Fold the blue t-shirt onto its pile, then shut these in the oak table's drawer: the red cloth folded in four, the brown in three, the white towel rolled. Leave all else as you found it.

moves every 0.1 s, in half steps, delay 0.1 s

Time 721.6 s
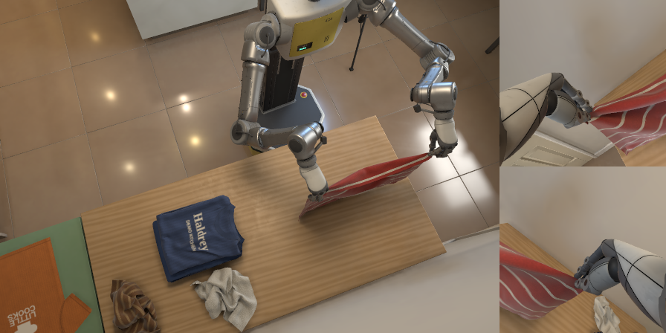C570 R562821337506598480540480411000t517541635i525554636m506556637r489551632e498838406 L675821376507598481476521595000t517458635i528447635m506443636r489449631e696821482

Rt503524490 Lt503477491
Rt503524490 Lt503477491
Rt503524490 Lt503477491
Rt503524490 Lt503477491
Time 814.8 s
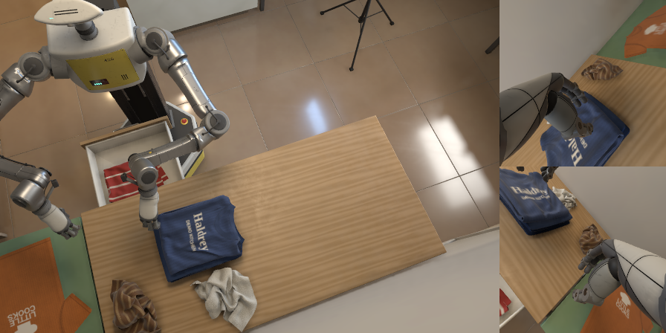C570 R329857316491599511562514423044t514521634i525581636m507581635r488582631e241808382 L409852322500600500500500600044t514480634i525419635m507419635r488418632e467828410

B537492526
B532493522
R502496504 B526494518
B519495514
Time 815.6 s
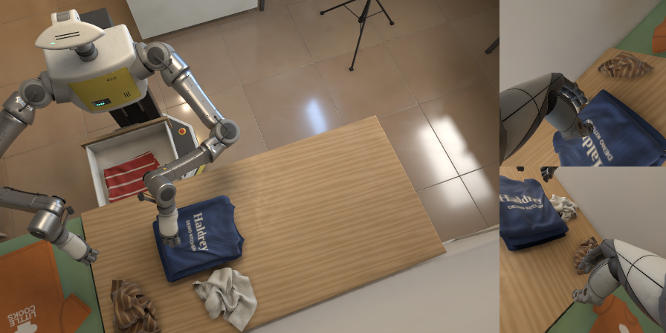C570 R347857295490599510569514429044t514521634i525581636m507581635r488582631e255807348 L426851308500600500491500600044t514480634i525419635m507419635r488418632e477828401

hold
hold
hold
hold
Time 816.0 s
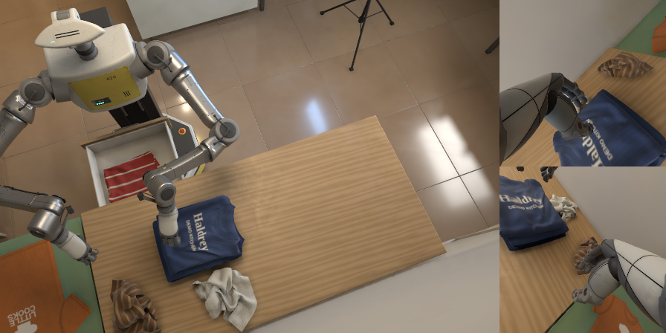C570 R347857295490599510569514429044t514521634i525581636m507581635r488582631e255808348 L426852308500600500491500600044t514480634i525419635m507419635r488418632e477828401

hold
R497502492500498500500 L498500486502512500500
R493510477502498502500 L494504465504526498500
R492512469502498502500 L493506457506530499500
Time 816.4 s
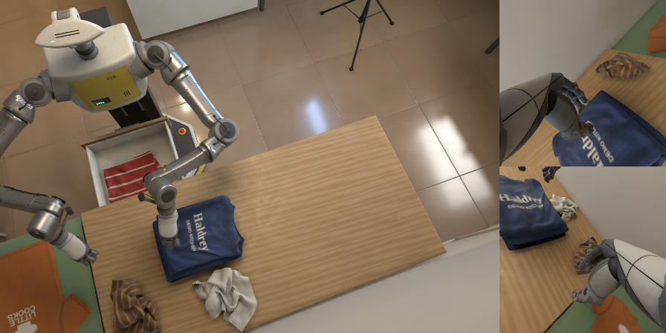C570 R347857293490599510570514430044t514521634i525581636m507581635r488582631e255808348 L425852306500600501497499600044t514480634i525419635m507419635r488418632e476827400

R490512469502498502500 L493504457506530499500
R489510473502496502500 L493502461504530498500
R491508475 L492502463504530498500
R491508475500498502500 L493502461504530498500
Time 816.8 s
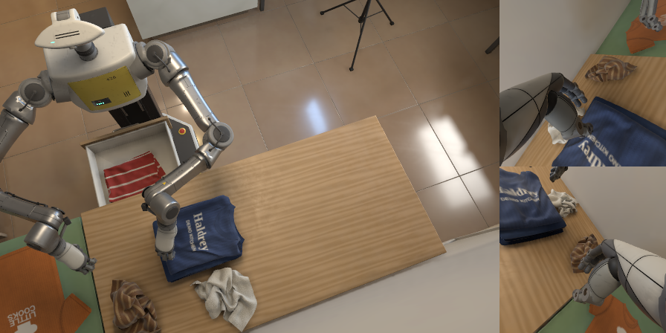C570 R344861285488599512571517432044t514521634i525581636m507581635r488582631e258809346 L423854295503600507523492597044t514480634i525419635m507419635r488418632e470821392

R491510473500498502500 L491504459504530498500
R491510473502496502500 L493504459504530498500
R491510473 L493504461504530497500
R491510473500498502500 L493502461504530498500
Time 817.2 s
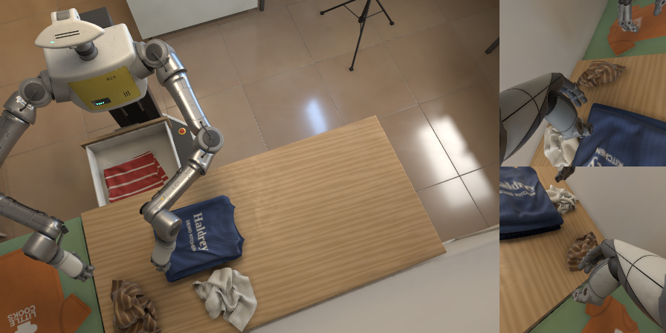C570 R342863280486598513573519434044t514521634i525581636m507581635r488582631e260809345 L422855287506599510542488590044t514480634i525419635m507419635r488418632e462816387

R491510475500498502500 L492502463504528498500
R492508479500498502500 L494500469502524498500
R494506483500498502500 L495500473502520498500
R496504485500498502500 L497500477502518498500
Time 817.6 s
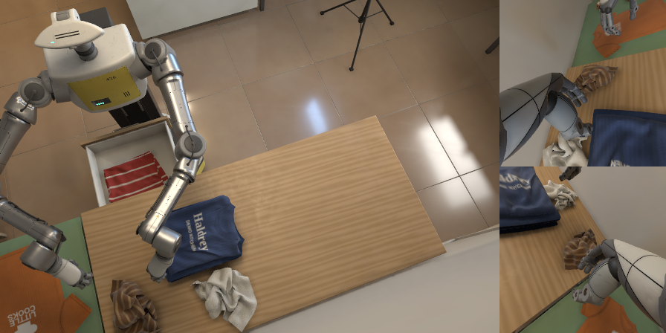C570 R340866273485598514574520435044t514521634i525581636m507581635r488582631e264810343 L420856277510599513560484578044t514480634i525419635m507419635r488418632e443806376

R497500492 L495500491500512498500
R498498498
L503496510
hold
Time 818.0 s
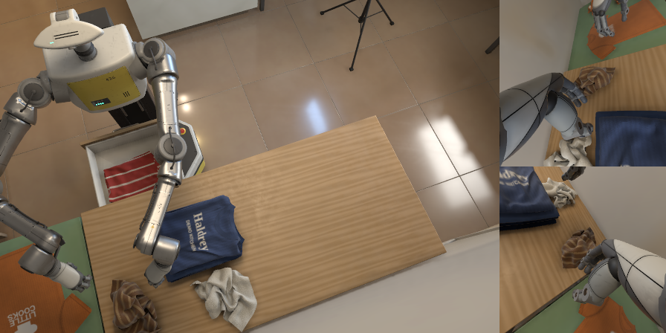C570 R339867271484598514574521436044t514521634i525581636m507581635r488582631e265810343 L419857275511599513565483574044t514480634i525419635m507419635r488418632e432802373

hold
hold
R501518506493506493500t500502500i500498500m500498500r500498500
R507538511484514486500t500504500i500497500m500499500r500497500
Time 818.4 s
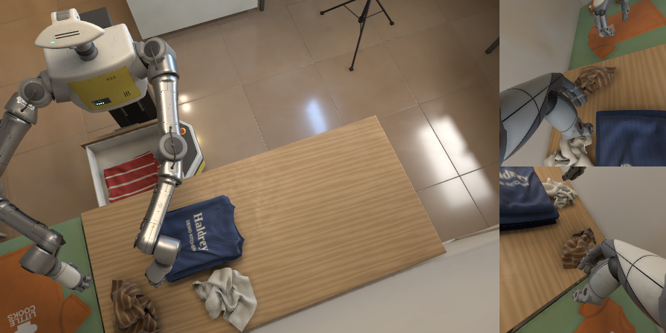C570 R340867271485598513573519435044t514521634i525581636m507581635r488582631e265810343 L420857275511599513564483575044t514480634i525419635m507419635r488418632e432801373

R507546513482516484500t501509499i500495499m500498500
R507546513482516484500t500501500i500499500m499500500
R509548513480516483500t500498500i500501500m500499500
R510548513480516483500
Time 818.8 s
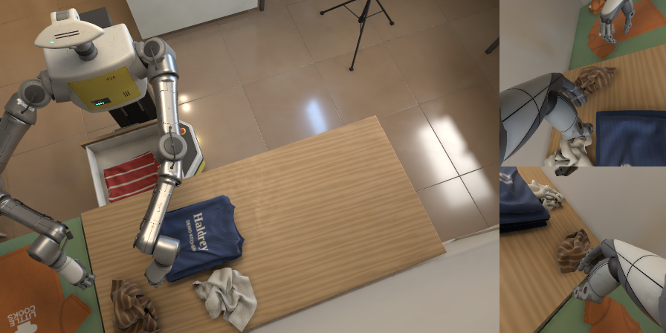C570 R341877273498600500566502425036t515526634i525577635m506580635r488579631e258819348 L420856275511599513564483575044t514480634i525419635m507419635r488418632e432801373

R510548513480516483500
R509548513480516483500
R509548513480516483500e503580539
R509546511482514486500
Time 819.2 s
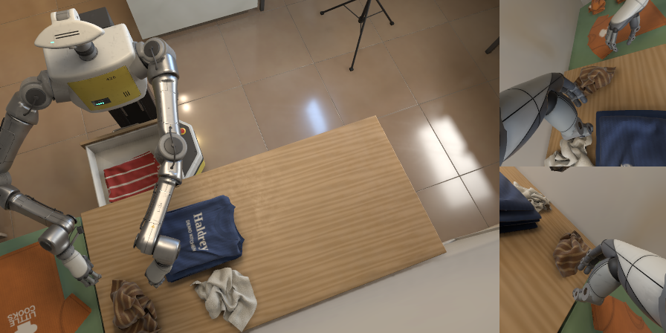C570 R344888274509598485556483419040t514523634i525579636m507579635r488579631e255835356 L420857275511599513564483575044t514480634i525419635m507419635r488418632e432801373

R505528509489510491500
R503510506 L501498510
R502500502498500500500
R500500502
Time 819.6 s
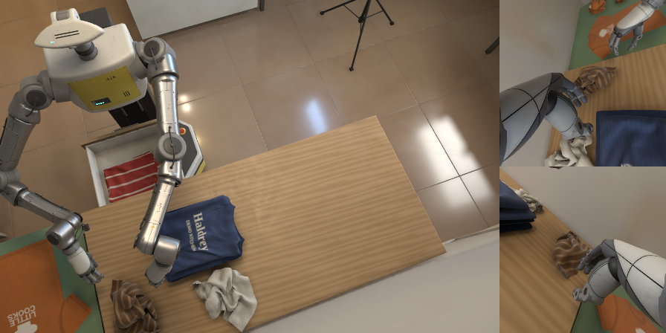C570 R345893275514597478550474417040t514523634i525579636m507579635r488579631e256845362 L420857275511599513564483575044t514480634i525419635m507419635r488418632e431801373

hold
R504498502500502500500t500501500i500499500m500499500r500499500
R513502495504512502500t500503500i500497500
R522508486510522503500t500501500i500499500
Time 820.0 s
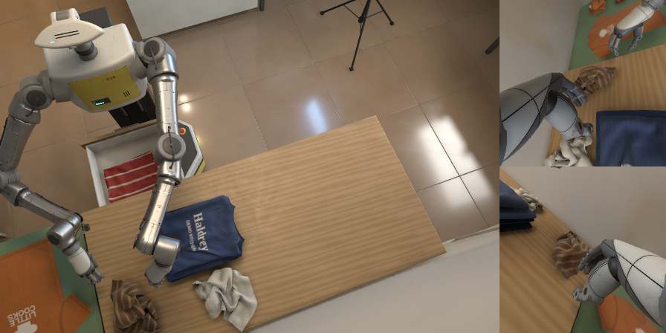C570 R345893275513597478548475416039t514523634i525578636m507579635r488579631e256846362 L420856275511599513564483575044t514480634i525419635m507419635r488418632e431801373

R528512481512526503500
R530512481512528503500
R528512481509528505500
R526510481509528505500
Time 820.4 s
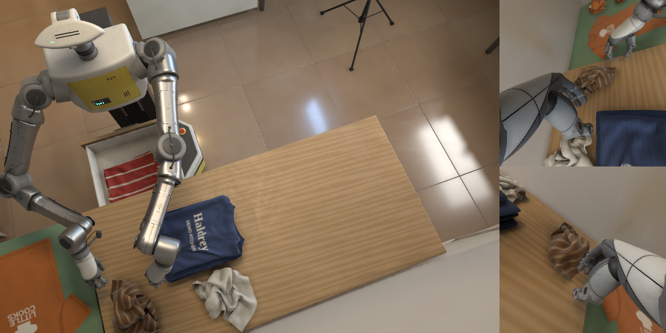C570 R351896271507599485531484406037t514524634i525578636m507578635r488578631e267850358 L420857274511599513564483575044t514480634i525419635m507419635r488418632e431801373

R526510483510528503500
R528510483512526503500
R528510481511526505500
R526514483509526505500
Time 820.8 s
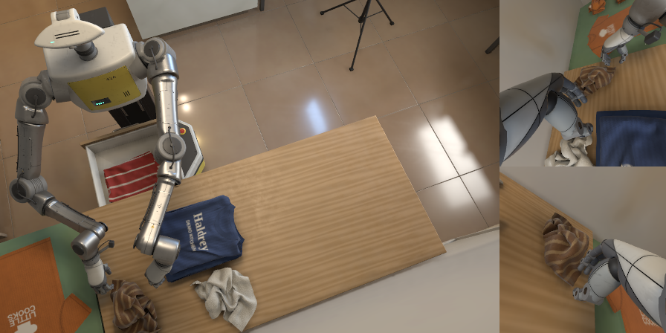C570 R356900266502600493512493401038t514524634i525578636m507578635r488578631e281852354 L420857274511599513564483575044t514480634i525419635m507419635r488418632e431801373

R522530484504516502500
R516544486e545504495
R507536491
R502520498
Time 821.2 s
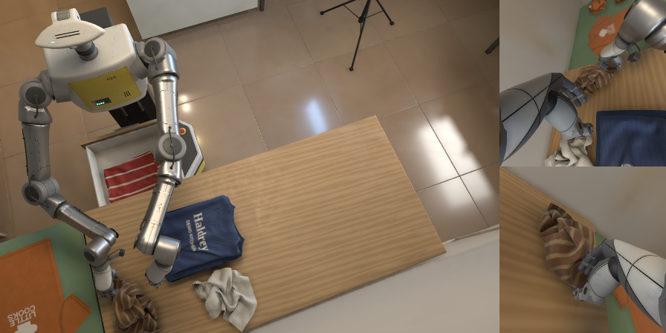C570 R360907262500600497502497400038t514524634i525578636m507578635r488578631e293852351 L420857274511599513564483575044t514480634i525419635m507419635r488418632e431801373

R502514504
R502512504
hold
R500500502
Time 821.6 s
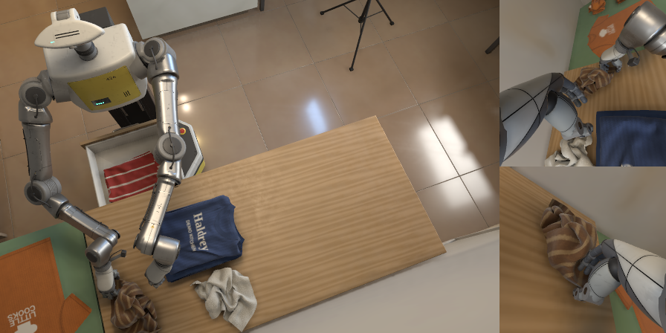C570 R360911262500600496502496400038t514524634i525578636m507578635r488578631e295854352 L420856275511599513564483575044t514480634i525419635m507419635r488418632e431801373

Rt500501500i500498500m500499500r500499500
Rt501504500i500494500m500495500r500496500
Rr500496500
Ri500494500m500495500r500496500
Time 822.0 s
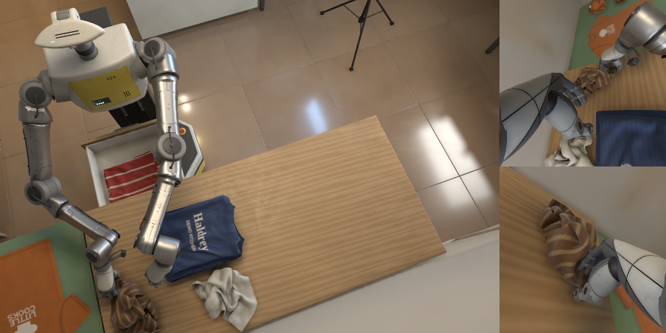C570 R360911262500600496502496400034t514525634i525574636m507575635r488576631e295854352 L420857275511599513564483575044t514480634i525419635m507419635r488418632e430801373

Rt501504500i500494500m500495500r500496500
Ri500494500m500495500r500496500
Rt501504500i500494500m500495500r500496500
Rt501505500i500494500m500495500r500496500
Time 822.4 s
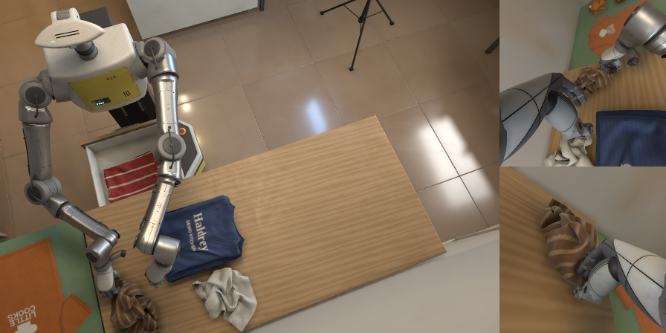C570 R360911262500600496502496400024t515527634i525566636m507568635r488570631e295854352 L420856275511599513564483575044t514480634i525419635m507419635r488418632e430801373

Ri500494500m500495500r500496500
Rt501505500i500494500m500495500r500496500
Rt501506500i500494500m500495500r500496500
Ri500493500m500495500r500496500
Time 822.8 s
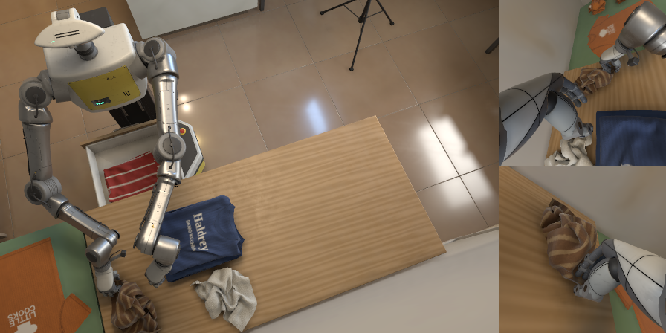C570 R360911262500600496502496400015t515530634i525560636m507563635r488566631e295854352 L420856275511599513564483575044t514480634i525419635m507419635r488418632e430801373

Rt501506500i500493499m500495500r500496500
R502500502t501506500i500494499m500495500r500495500
Rt501507500m500495500r500495500
Rt501507500m500495500r500495500
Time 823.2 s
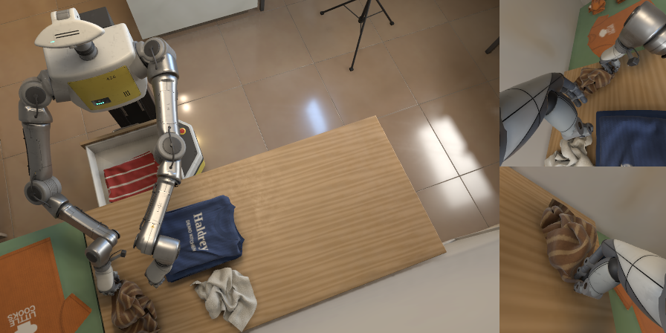C570 R360911262500600496502496400004t516535635i525552635m507557636r488561631e295854352 L420856275511599513564483575044t514480634i525419635m507419635r488418632e430801373

Rt501508500m500494500r500495500
Rt502510499r500495500
Rt502511497i499497499m499496498r500494500
Rt503520493i498493497m499492496
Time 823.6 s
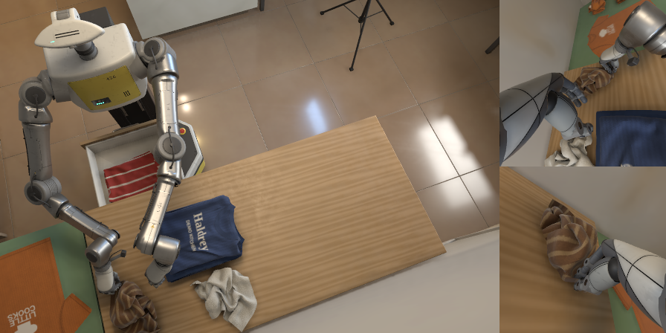C570 R360910262500600496502496400001t516537636i525551635m507555637r488555631e295853352 L420856275511599513564483575044t514480634i525419635m507419635r488418632e430801373

Rt503528490i497489495m499490495
Rt503528490i496488495
Rt503528490
Rt503527490
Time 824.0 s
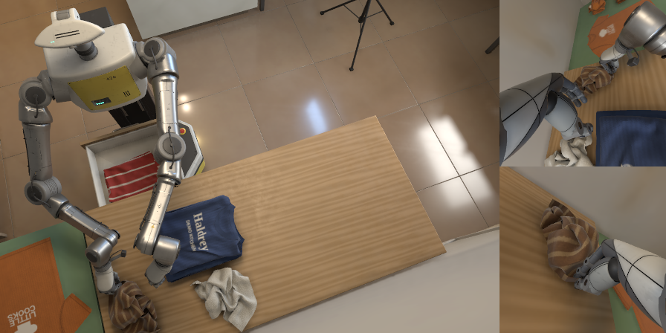C570 R360910262500600496502496400000t517539636i525552635m507555637r488551631e295854352 L420856275511599513564483575044t514480634i525419635m507419635r488418632e430801373

Rt503527489
R500502502t503527490i498486494
Rt503527490
Rt503527490
R502502502t503527489
Rt503527489
R500502502t503527489
Rt503527489
R500502500t503527489
Rt503527489
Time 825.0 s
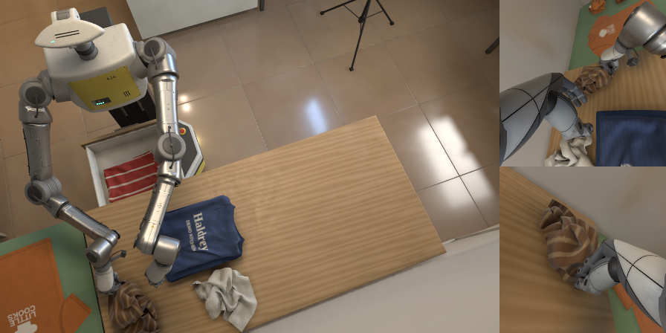C570 R360910262500600496502496400000t517539635i524552635m507554636r488551631e295853352 L420856275511599513564483575044t514480634i525419635m507419635r488418632e430801373

Rt503527489
Rt503527490
Rt503527490
Rt503527490
Rt503527489
Rt503527489
Rt503527489
Rt503527490
Rt503527490
R502498502t503527490
R500484504t503527490
R499466506t503527489
R499454508t503526490
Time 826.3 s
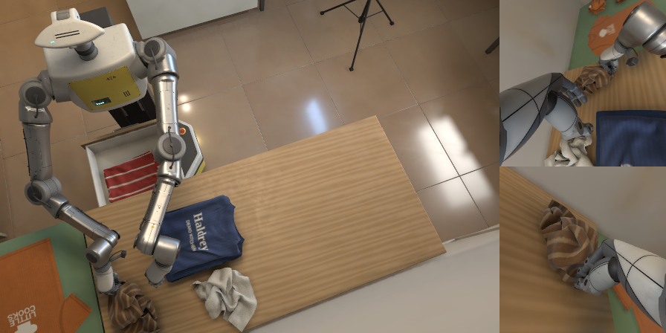C570 R360909262500600496502496400000t517539635i524552635m507554636r488551631e295853352 L420857274511599513564483575044t514480634i525419635m507419635r488418632e430801373

R501452508t503526490
R501454508t503526490
R499456506t503526490
R499456506t503526490
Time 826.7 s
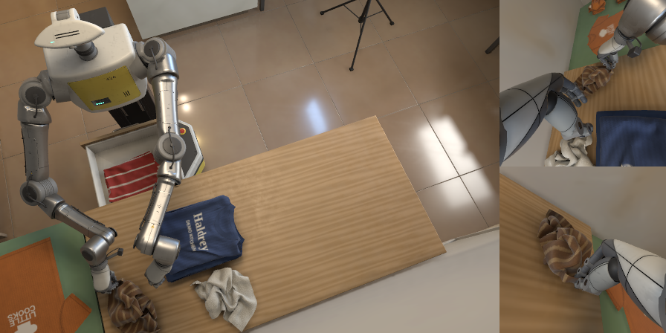C570 R360900263500600496502496400000t517539635i524552635m507554636r488551631e292851351 L420856275511599513564483575044t514480634i525419635m507419635r488418632e431801373

R501458506t503526490e498480486
R501472506t503526490
Rt503526490
Rt503526490
